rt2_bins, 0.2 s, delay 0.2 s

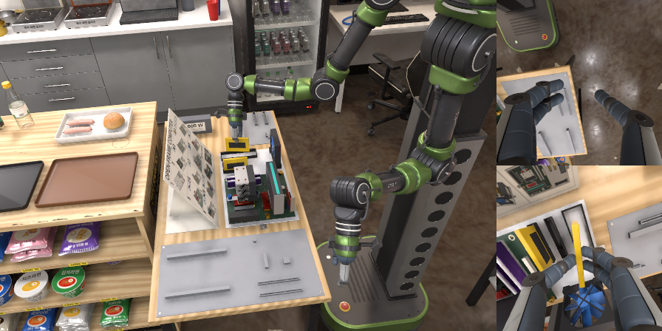R 556 -318 113, -1 -6 -100, -22 -97 6, 3, tips 0 -11 145, 12 9 147, -12 10 146. L 344 415 193, 0 0 -100, 24 97 0, 46, tips 0 32 145, 12 -31 146, -12 -31 147. Base. Camera 614 963 1068, -6 -75 -65, -99 11 -4

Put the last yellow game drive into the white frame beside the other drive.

0 129 134 123 129 128 137 255 128 128 128 128 128 128 128 128 128 128 128 128 128 128 128 162 128 128 128 128 128 128 128 128 128 128 128 128
